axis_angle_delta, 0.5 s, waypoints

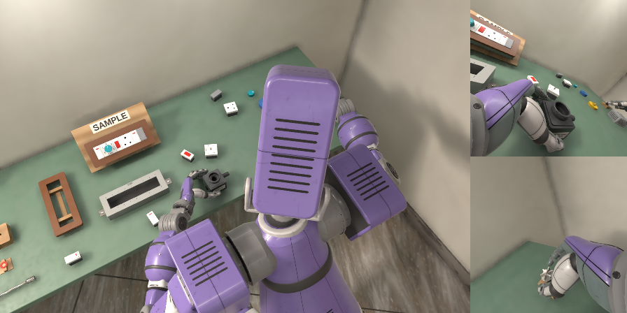R 593 -522 44, 73 31 -61, 40 -92 1, 26, tips 15 18 124, 15 75 125, 6 44 74, -10 40 66. L 439 16 36, 2 -89 -45, -100 -3 0, 80, tips 15 0 124, 21 -94 126, 4 -94 125, -12 -95 122. Base. Camera -155 229 1210, 47 -24 -85, -49 -87 -2

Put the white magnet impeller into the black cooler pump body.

right position: 0.0 0.0 -0.1; gripper: 1.3; thumb: 0.0 0.9 0.0; index: 0.0 -1.0 0.0; middle: 0.0 0.0 0.0; ring: 0.0 0.0 0.0
left position: 0.0 0.0 -0.1; gripper: 6.2; thumb: 0.0 -1.0 0.0; index: 0.0 0.7 0.0; middle: 0.0 1.0 0.0; ring: 0.0 1.0 0.0
base: 0.0 0.0 0.0
